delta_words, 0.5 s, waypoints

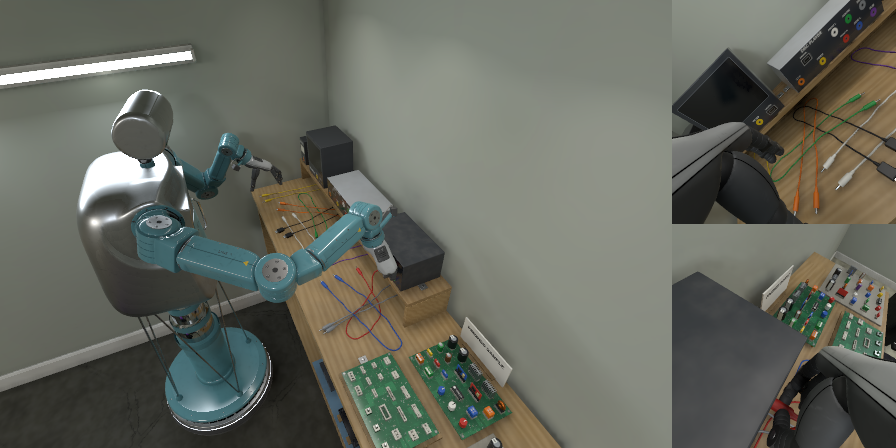R 119 767 737, 7 88 47, 35 42 -84, 0, tips 16 35 106, 19 54 109, 7 44 63. L -315 756 1216, 0 100 0, -92 0 -40, 96, tips 15 12 123, 21 -106 124, 4 -106 125. Base. Camera 1743, -2 62 78, 100 4 0

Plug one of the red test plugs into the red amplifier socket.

R away 2 tipaway 0t501500500i500499500m500500500 L right 1 down 1 away 1 tipaway 0 B500500500
